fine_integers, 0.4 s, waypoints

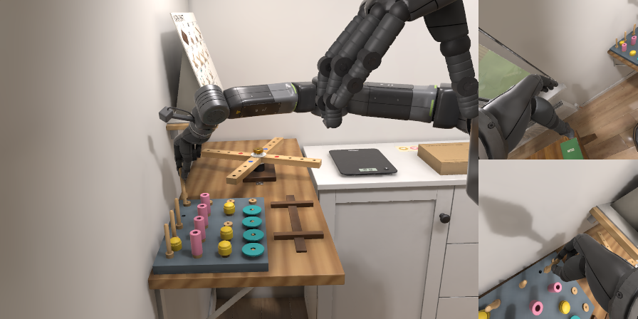R 720 -265 143, 14 10 -99, 56 -83 0, 0, tips 15 38 124, 16 57 125, 6 44 68, -10 40 60, -21 39 54. L 367 330 442, 0 0 -100, -100 0 0, 96, tips 15 12 123, 21 -106 124, 4 -106 125, -13 -107 122, -28 -104 102. Base. Camera 472 685 526, 10 -93 -34, -100 -8 -5
71960,-26529,14327,-29429,-9094,-2544,0,1507,3761,12383,1599,5709,12468,632,4407,6834,-974,4019,5977,-2093,3944,5419,36678,33048,44194,22222,-22191,-23,9600,1503,1197,12309,2112,-10565,12424,402,-10618,12530,-1256,-10691,12154,-2815,-10436,10223,0,0,0

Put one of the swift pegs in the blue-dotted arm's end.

63872,-30012,19344,-29419,-9099,-2515,0,1633,4644,12045,1705,4805,12158,635,4413,6421,-971,4133,5723,-2105,4042,5181,36664,33000,44209,22220,-22189,9,9600,1502,1197,12309,2112,-10565,12424,402,-10618,12530,-1257,-10691,12154,-2816,-10436,10223,-18,-1,-6
